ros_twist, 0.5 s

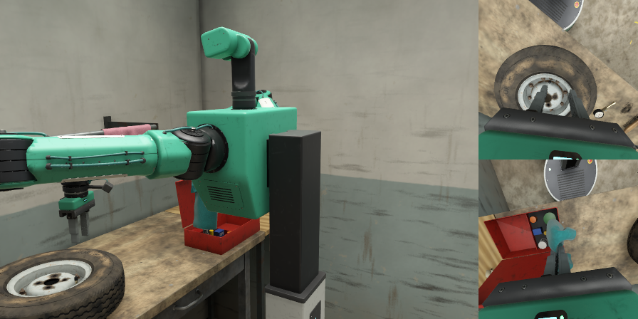R 384 -210 301, 0 1 -100, 0 100 1, 3. L 409 348 255, 1 0 -100, -43 90 -1, 44. Base. Camera -548 971 656, 53 -83 -17, -84 -54 -2

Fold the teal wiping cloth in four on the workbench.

right_twist: {linear: {x: 0.003, y: -0.153, z: 0.001}, angular: {x: 0.00, y: 0.00, z: 0.00}}
right_gripper: {position: 0.003}
left_twist: {linear: {x: 0.000, y: -0.001, z: 0.000}, angular: {x: 0.00, y: 0.00, z: 0.00}}
left_gripper: {position: 0.044}
cmd_vel: {linear: {x: 0.000, y: 0.000}, angular: {z: 0.000}}
